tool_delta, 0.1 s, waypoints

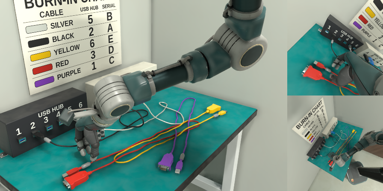R -143 444 639, -1 100 -1, -61 0 79, 22, tips 15 29 123, 24 66 125, 6 66 124, -10 40 66, -21 39 59. Base. Camera 486, 0 40 92, 100 0 0

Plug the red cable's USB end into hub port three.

R509507514499500503486t501507498i499497499m500496499r500500499l500500500 B500500500
